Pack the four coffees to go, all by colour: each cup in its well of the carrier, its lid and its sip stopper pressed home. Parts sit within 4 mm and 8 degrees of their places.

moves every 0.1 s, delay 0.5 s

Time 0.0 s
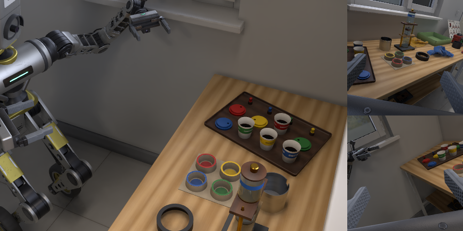C540 R409681467578507562561515422110e335741447 L482686588539507408408503461110e414734657

hold
B504500500
B513500500
B525500500
B538500500
B549500500
B556500500
B561500500
B564500500
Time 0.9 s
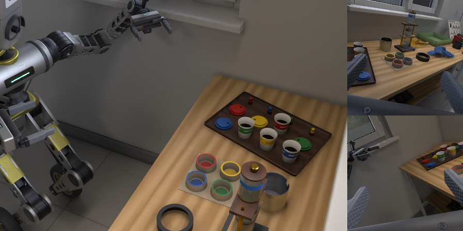C540 R411681465578507562561514422110e337741446 L485686586539507408408503461110e415734656

B564500501
B561500501
B556500500
B548500500
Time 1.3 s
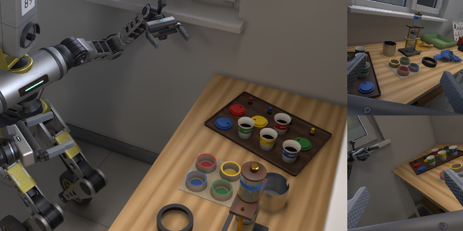C540 R428681451578507562561515422110e352741434 L502686573539507408408503461110e431734644

B537500500
B525500500
B513500500
B506500495
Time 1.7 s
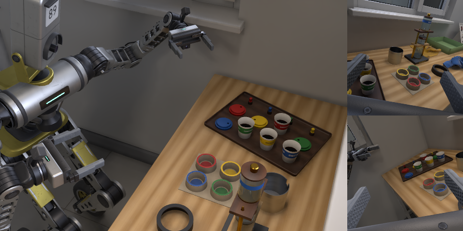C540 R450681435578507562561515422110e374741417 L523686556539507408408503461110e452734627

B508500481
L500500499 B517499463
R500501498 B525499448
B530499439
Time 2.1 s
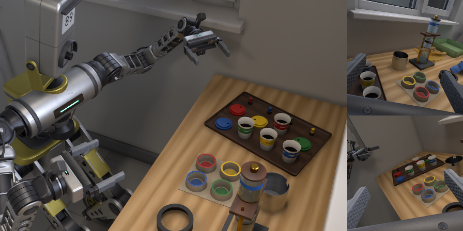C540 R462681426578507562561515422110e387741407 L535686547539507408408503461110e466734616

L500500499 B531499437
B529498442
B523498452
B515499468
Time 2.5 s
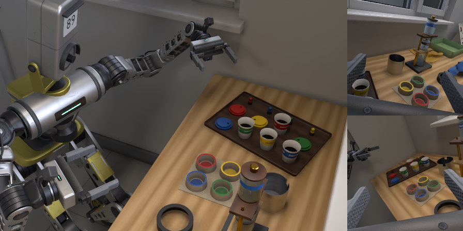C540 R458681418582507556555514418110e384741404 L540686533533507406405503468110e474734609

L500499502 B506500486
R501499501 L500500503
hold
hold
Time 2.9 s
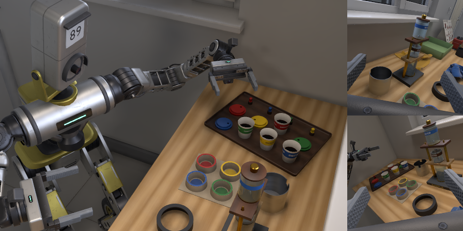C540 R448681399591507541539515409110e373741400 L550686498515507401401503485110e499734585

hold
hold
R500496500e500496500 L500496500e500496500
R500489500e500488500 L500488500e500488500
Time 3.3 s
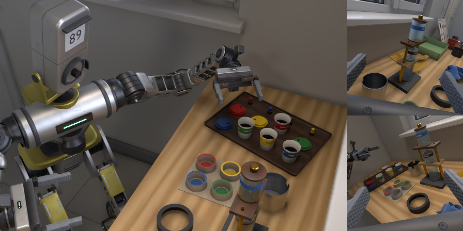C540 R446681396593507537536515408110e369741399 L551686491511507401401503489110e506734576

R500481500e500481500 L500481500e500481500
R500475500e501476498 L500476500e501477500
R500474500e501475498 L500474500e502476500
R500476500e500477499 L500476500e501477500
R500479500e500479500 L500478500e500479500
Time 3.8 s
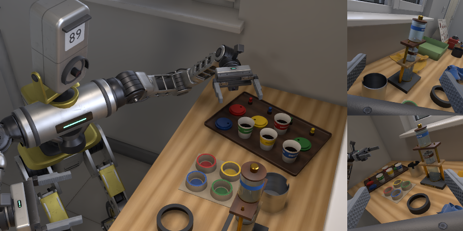C540 R446679396593507537536515408110e369740399 L551684491511507401401503489110e505733576

R500480500e500480500 L500480500e500480500
R500480500e500480500 L500480500e500480500
R500480500e500480500 L500480500e500480500
R500483500e499482502 L500483500e498482500
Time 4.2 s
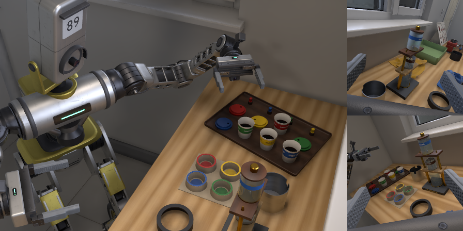C540 R446669396593507537536515408110e370730398 L551674491511507401401503489110e506724576

R500490500e498488503 L500490500e496488500
hold
hold
hold
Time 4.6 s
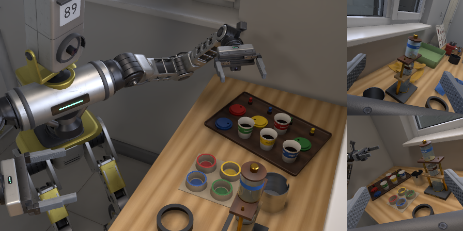C540 R446660396593507537536515408110e370721398 L551665491511507401401503489110e506715576

hold
hold
hold
L501501499
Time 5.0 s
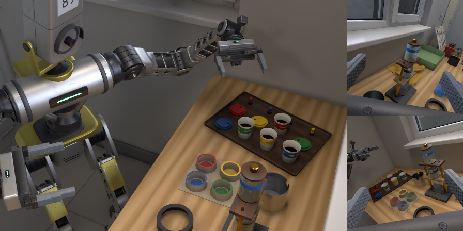C540 R446656396593507537536515408110e369716399 L551661491511507401401503489110e505709576

L503502496501500498500
L504503493501499497500
L505504491502499496500
L507505489503499495500e507498495
L509506486503499493500e508498494
L510508483504499491500e509497494
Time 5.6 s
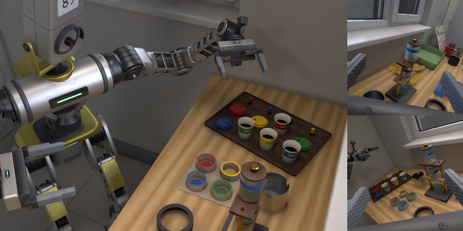C540 R446656396593507537536515408110e369716399 L551662490511507401401503489110e505709576

L510509482505498490500e509496493
L511510480505498489500e510495493
L512510478506498487500e511493493
L513512477507498485500e512492492
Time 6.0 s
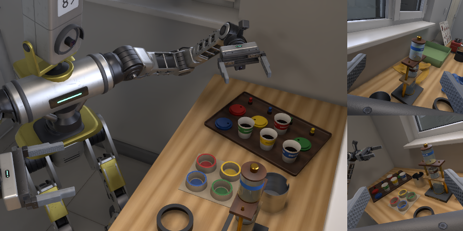C540 R446656396593507537536515408110e369716399 L554663486513510401401511488110e507708575

L514511476508498482500e512491491
L516510476508497479500e512490491
L517507476508496476500e512489491
L518504476509496471500e512488491
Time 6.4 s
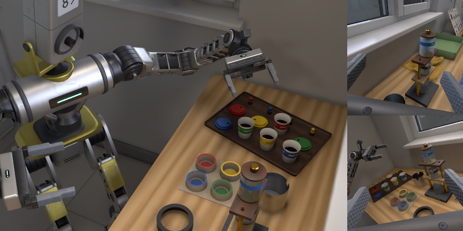C540 R446656396593507537536515408110e369716399 L558668478517515403405527487110e511707572

L519496477509495466500e512486491
L518488480508495462500e511485492
L514479482506496459500e510484493
L509472483505497456500e509484494
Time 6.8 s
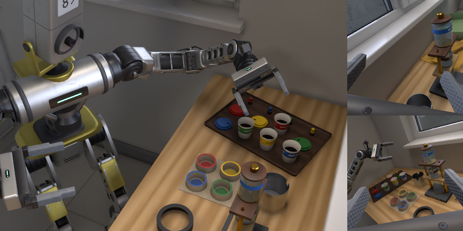C540 R446656396593507537536515408110e369716399 L565672467526520406417554489110e517703569

L502467485505497454500e507484496
L494464486505499453500e506484496
L485464486505501452500e505484497
L477468486506502451500e504484498
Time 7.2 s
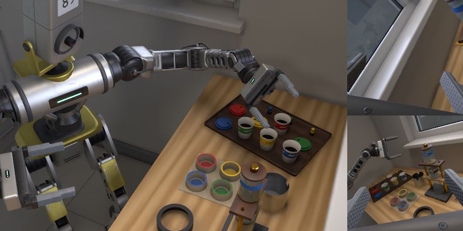C540 R446656396593507537536515408110e369716399 L573669458542514410456590494110e522697565

L469474486507504450500e502483501
L463481486508505449500e502482500
L460492487510507449500
L459503490512508450500
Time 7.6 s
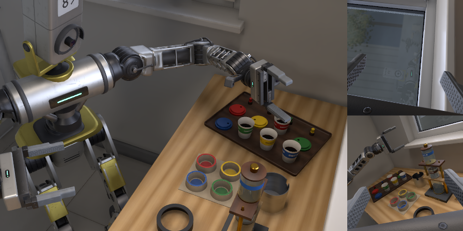C540 R446656396593507537536515408110e369716399 L572655451545490411524597501110e525689563

L461514493513508451500
L463526496515509452500
L468536500517510454500e496484507
L475544506519511456500e495487508
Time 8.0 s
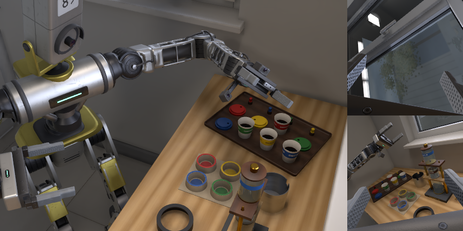C540 R446656396593507537536515408110e369716399 L558645445524473407584554506110e526682563

L484550513520511458500e494489509
L493555519522510460500e493488509
L500558525523510462500e492489510
L507559531525510465500e491490511
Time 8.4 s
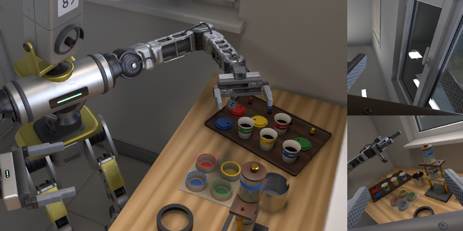C540 R446656396593507537536515408110e369716399 L542653442495487401598483498110e526675565

L514556537525509469500e491494511
L520552543526508472500e491494510
L523547547526507474500e491496510
L525542549526506477500e491496510
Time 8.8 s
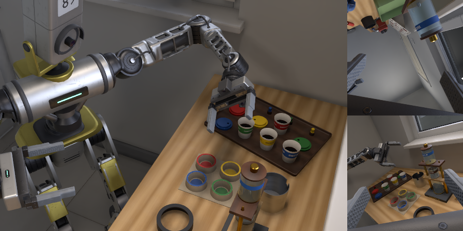C540 R446656396593507537536515408110e369716399 L536675448483525405569434470110e523669568

L526536551525505479500e490497511
L526531552524504482500e491498509
L524525551523503484500e492500508
L522520549522502487500e492499508
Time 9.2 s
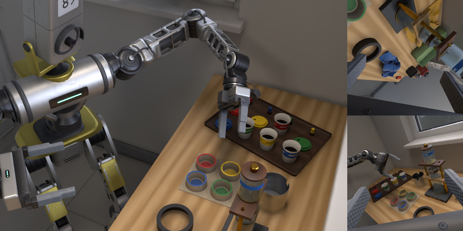C540 R446656396593507537536515408110e369716399 L543699465492564424530429437110e519666573

L519515546520501489500e493501507
L517512544518501490500e493501506
L515509539516501492500e493501507
L512507535515500493500e495502505
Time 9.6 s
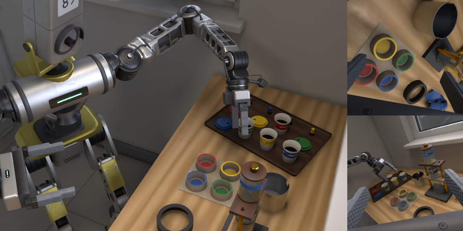C540 R446656396593507537536515408110e369716399 L553714487510587452506451413110e515664577

L510504530513500494500e495501505
L507503525510500496500e497501502
L506502519508499497500e497501503
L504501514506499498500e498501502
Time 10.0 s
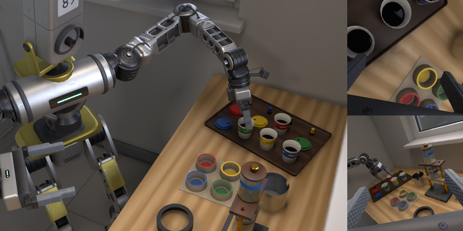C540 R446656396593507537536515408110e369716399 L561720507524595478498478403110e511664580

L502500508504500499500
L501500504
hold
hold
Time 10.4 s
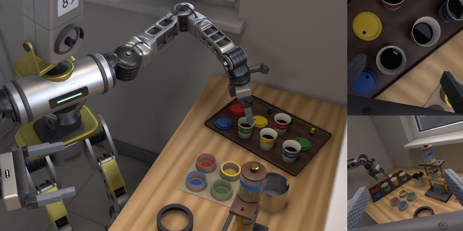C540 R446656396593507537536515408110e369716399 L565722520531595495497495400110e509665583

L499513500500500500464
L499526501
L500534502
L500535501
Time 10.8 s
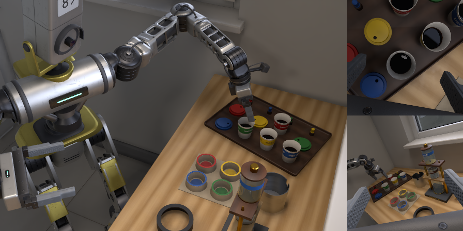C540 R446656396593507537536515408110e369716399 L566722523533595499497500400110e508665583

L500530500
L500521500
L500511500
hold
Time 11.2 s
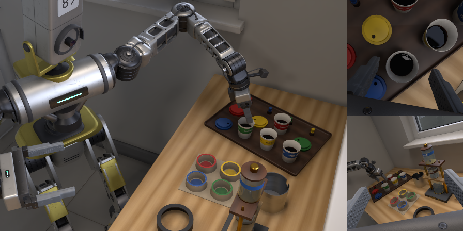C540 R446656396593507537536515408110e369716399 L566729523532595500497500400074e509665583

L500500500
L500500500500500500482
hold
hold
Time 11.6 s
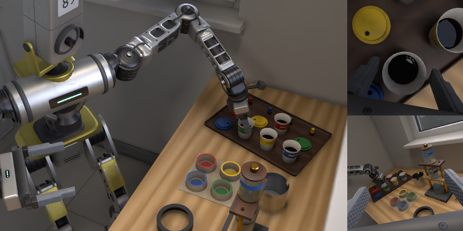C540 R446656396593507537536515408110e369716399 L566740523532595500497500400074e511665581

L500500500500500500497
hold
hold
hold
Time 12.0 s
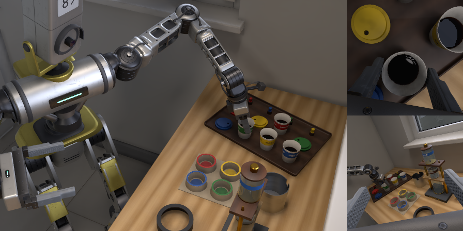C540 R446656396593507537536515408110e369716399 L566741523532595499497500400058e511665581

hold
L500490500
L499481499
L495483491500503500500
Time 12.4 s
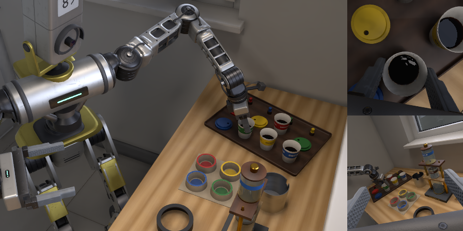C540 R446656396593507537536515408110e369716399 L566741523532595499497500400057e511665581

L490491480500507500500
L483494467500511500500e510510493
L478494458500514500500
L475495452499515500500
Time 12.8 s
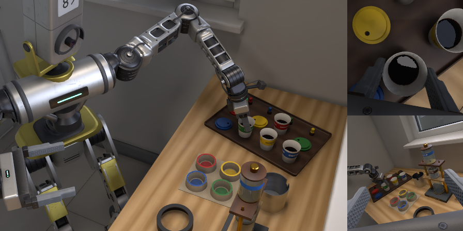C540 R446656396593507537536515408110e369716399 L566738523533595500497500400057e511665581

L474496450500516500500
L474495450500516500500
L474495450500516500500
L474496450499516500500
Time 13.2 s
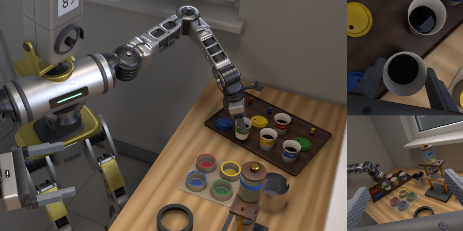C540 R446656396593507537536515408110e369716399 L561734513532595496485500401057e512667580

L474496451499516500500
L475496452500516500500
L476496455500515500500
L481497464500512501500
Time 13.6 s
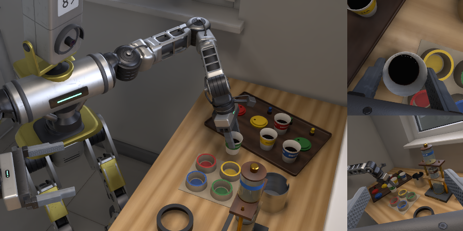C540 R446656396593507537536515408110e369716399 L550732491530595488462500407057e521673571

L486498475499508500500
L493499487499504500500
hold
L500500500
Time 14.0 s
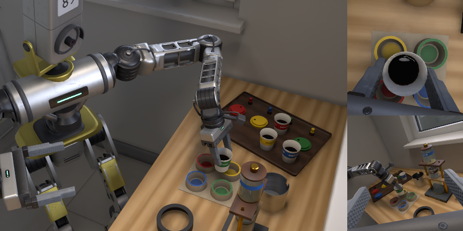C540 R446656396593507537536515408110e369716399 L539730470527594481441500419057e530681555

hold
L501501499
L508504492
L515508486
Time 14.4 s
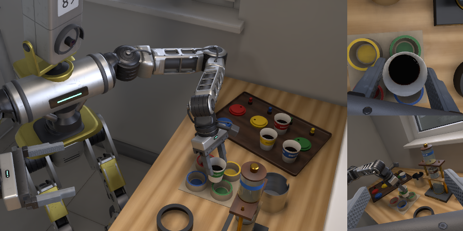C540 R446656396593507537536515408110e369716399 L534729461524594478433500425057e534685544

L514516488e502502491
L508523493e500505495
L503523497e499507497
L501520499e499505500
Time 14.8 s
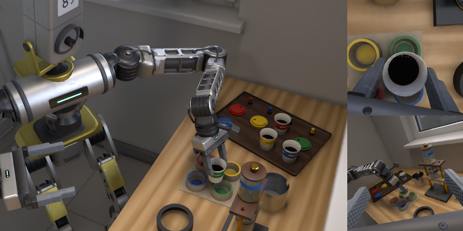C540 R446656396593507537536515408110e369716399 L534730461524594478434499425057e534685544

L500512500
hold
hold
L500501500500500500517
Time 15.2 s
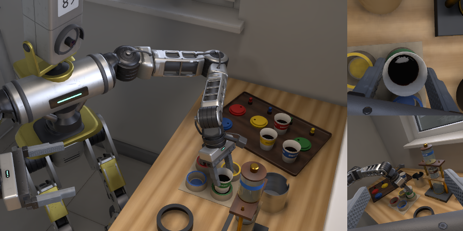C540 R446656396593507537536515408110e369716399 L539737456524595478434499425057e534687540

hold
hold
hold
L500493500
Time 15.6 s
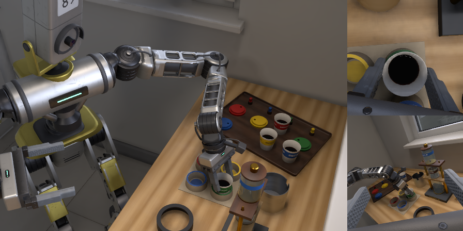C540 R446656396593507537536515408110e369716399 L539741456524594478434500425057e534689540

L500482500
L503471504
L508465509500498500500
L516466518501494500500
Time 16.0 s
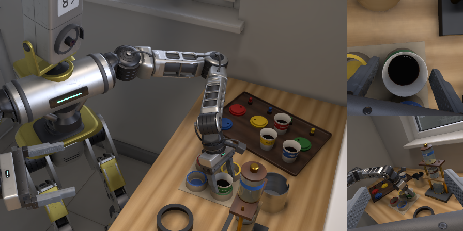C540 R446656396593507537536515408110e369716399 L539742456524594478434500425074e534689540

L525473529501490500500
L532482537500488500500
L535490541500487500500
L536496542500486500500
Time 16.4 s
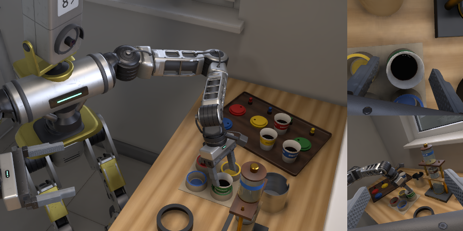C540 R446656396593507537536515408110e369716399 L540733457525594478434500425074e534687541

L536500541500486500500
L536503541500486500500
L536505541500486499500
L535507542500487499500
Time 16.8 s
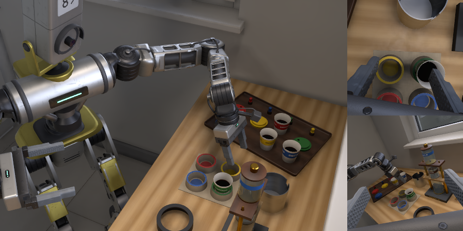C540 R446656396593507537536515408110e369716399 L551722470527594482446500416074e532681550

L535509541500487500500
L531509537500488500500
L525507529501490499500
L516505519501494499500
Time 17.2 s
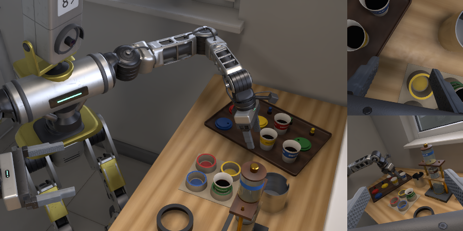C540 R446656396593507537536515408110e369716399 L567722488530594488465499407074e527677562

L507502508500497500500
hold
hold
L500500500
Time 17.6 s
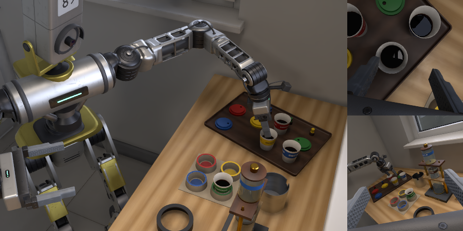C540 R446656396593507537536515408110e369716399 L581726505532594493482499402074e523674568

L500505500
L500514500
L500522500
L500526500
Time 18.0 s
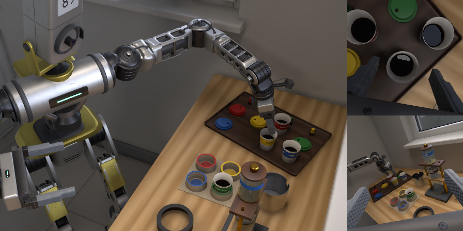C540 R446656396593507537536515408110e369716399 L584727508533594495486500401074e523673569

L500524500
L499519500
L500512500
hold
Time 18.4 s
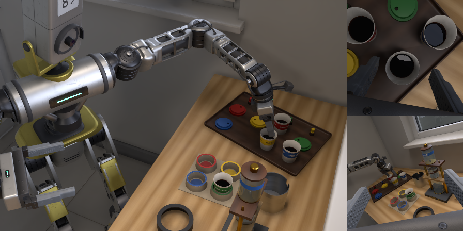C540 R446656396593507537536515408110e369716399 L584731508533594495486500401074e523673569

hold
L499499499500500500481
hold
L500500500
